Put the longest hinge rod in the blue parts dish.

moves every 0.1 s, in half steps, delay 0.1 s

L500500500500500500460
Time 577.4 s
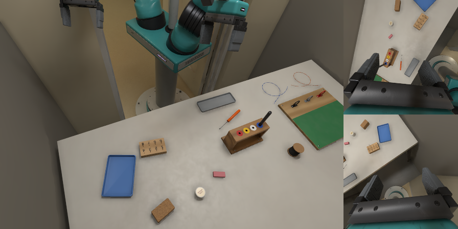C556 R436600400498578438400499501094 L539588366489586450442535573094

L491510491501500506460
R500500500 L474524481502502514460
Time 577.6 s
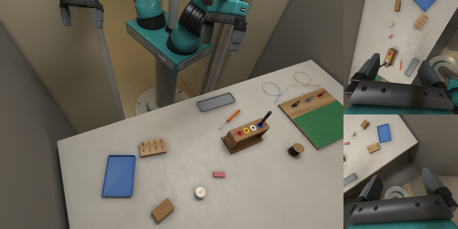C556 R436600400498578438400499501094 L539588366489586450442535573087

L456546471503502522460
L445566462505500530467
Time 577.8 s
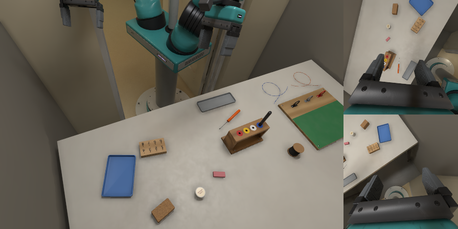C556 R436600400498578438400499501094 L535592363483585451440531574069

L441580461506496532500
L443582462504494532500
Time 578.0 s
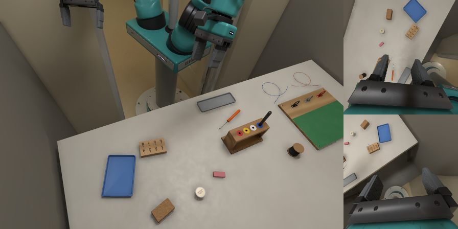C556 R436600400498578438400499501094 L529600359473584453436522574051

L445586464502492532500
L449588464501488528500
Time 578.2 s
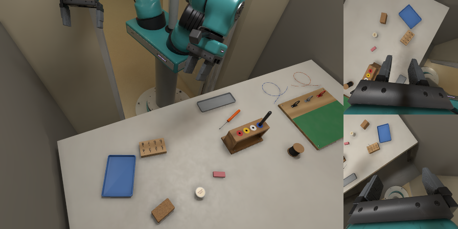C556 R436600400498578438400499501094 L522609355464581453432513573041

L452590465501484524500
L454588467499484522500
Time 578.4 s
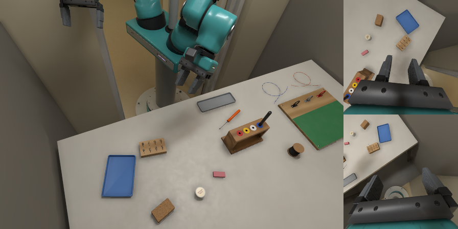C556 R436600400498578438400499501094 L517619350459577451428505569041

L463576472498484516500
L475556479499486510500
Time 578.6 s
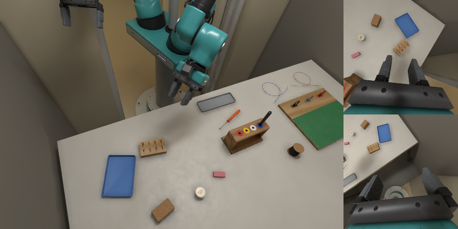C556 R436600400498578438400499501094 L512629347456573448423500564041

L482540484498490504500
L482538486498490502500
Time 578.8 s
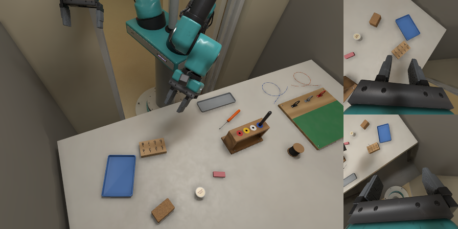C556 R436600400498578438400499501094 L510634345456572446420497560041

L482540484498490504500
L477558476496484504500
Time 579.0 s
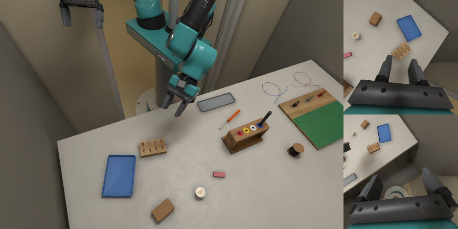C556 R436600400498578438400499501094 L508638343458571443418497557041

L470578467495478505500
L470584463492474501500
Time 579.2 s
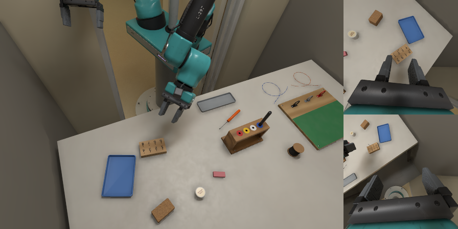C556 R436600400498578438400499501094 L505646340461569439414496551041

L476576465492476499500
L482560470494480497500
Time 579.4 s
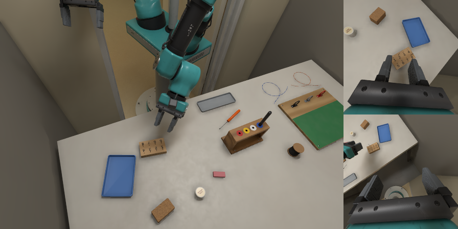C556 R436600400498578438400499501094 L502655336467567434410497543041

L492540479496486496500
L497520488498492498500
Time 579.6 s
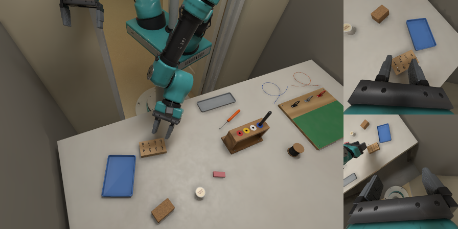C556 R436600400498578438400499501094 L500661333472566430407499537041

hold
L498500500
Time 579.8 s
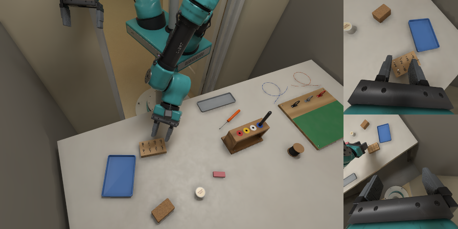C556 R436600400498578438400499501094 L500662332474566429406500534041

hold
hold
hold
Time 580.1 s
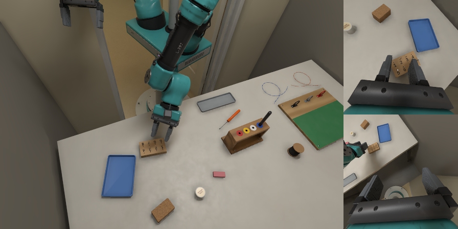C556 R436600400498578438400499501094 L500662332474566429406500534041

L495506489500500500474
L488512479
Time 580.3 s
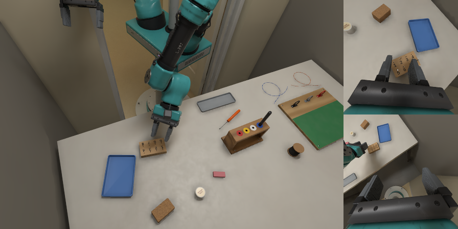C556 R436600400498578438400499501094 L499662331474566429406500534041

L485520476
L485522478
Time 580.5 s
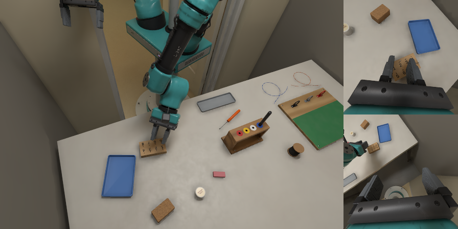C556 R436600400498578438400499501094 L498664329474566429406500534026

L490524481
L492522487498500500500
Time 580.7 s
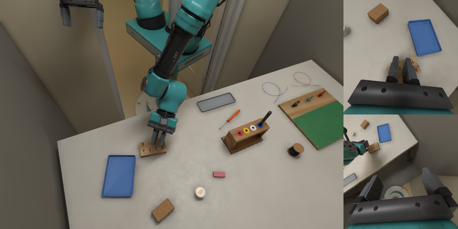C556 R436600400498578438400499501094 L496667326474566429406500534015

L495520491
L497516492
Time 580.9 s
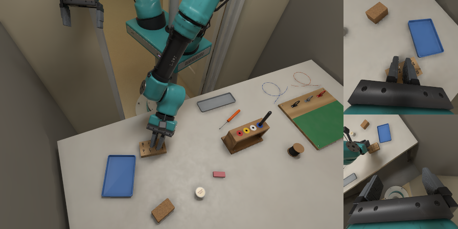C556 R436600400498578438400499501094 L496669325474566429406500535015

L499510494
L500508498
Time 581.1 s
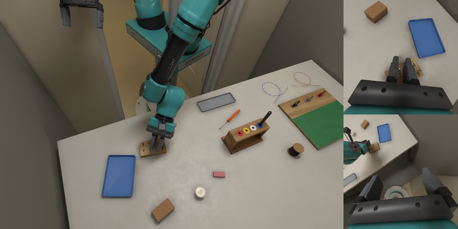C556 R436600400498578438400499501094 L495671324474565429406500534015

hold
hold
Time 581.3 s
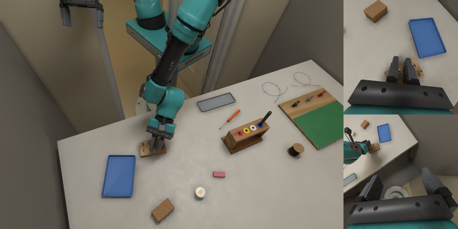C556 R436600400498578438400499501094 L495672324474565429406500534015

L500500500500500500486
hold
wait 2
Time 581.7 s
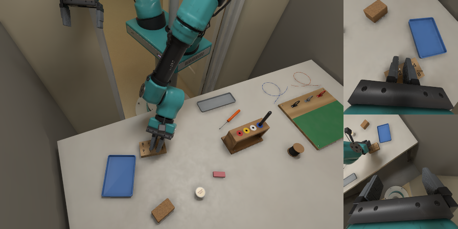C556 R436600400498578438400499501094 L495672324474565429406500534015

hold
hold
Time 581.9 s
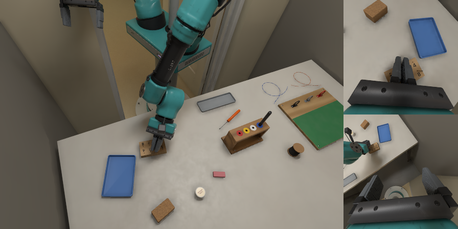C556 R436600400498578438400499501094 L495672324474565429406500534002

hold
hold
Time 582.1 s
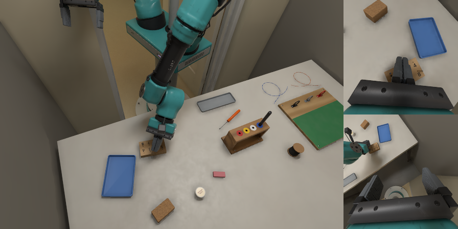C556 R436600400498578438400499501094 L495672324474565429406500534001

L500490500
L500478500
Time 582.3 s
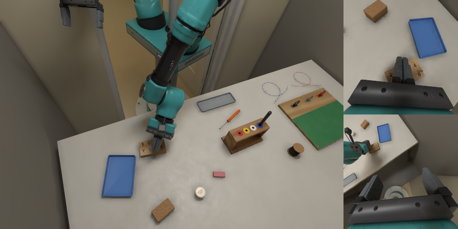C556 R436600400498578438400499501094 L495672324474565429406500534001

L500466500
L500456498
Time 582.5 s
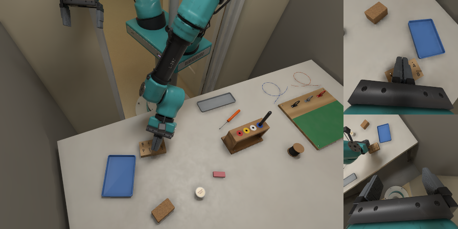C556 R436600400498578438400499501094 L495669324474565429406500534001

L500450500
L498452500
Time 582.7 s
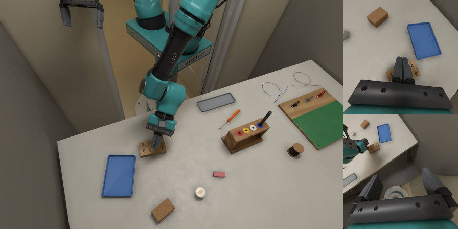C556 R436600400498578438400499501094 L495664324474565429406500534001

L498470498
hold
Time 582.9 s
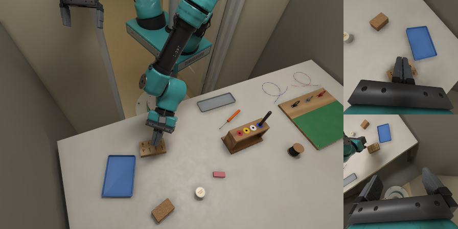C556 R436600400498578438400499501094 L495659324474565429406500534001

hold
hold
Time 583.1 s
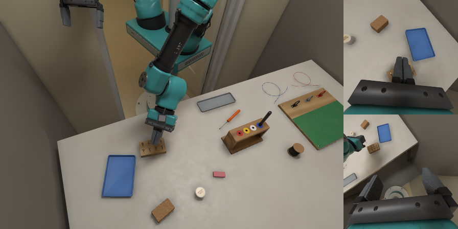C556 R436600400498578438400499501094 L495658324474565429406500534001

hold
hold
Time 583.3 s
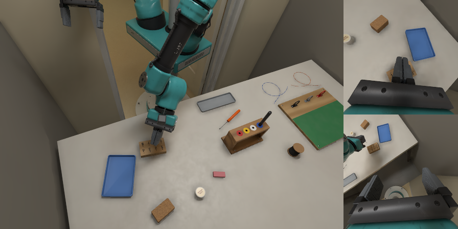C556 R436600400498578438400499501094 L495658324474565429406500534001

hold
hold
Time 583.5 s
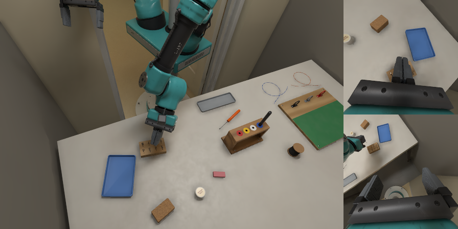C556 R436600400498578438400499501094 L495658324474565429406500534001

hold
L482494488
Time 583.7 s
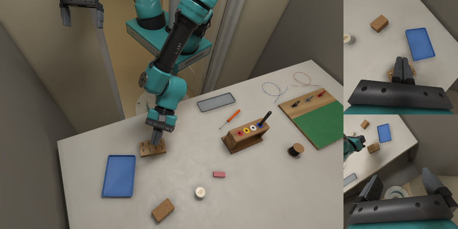C556 R436600400498578438400499501094 L495658324474565429406500534001

L463490472498500500500
L442490454494498501500
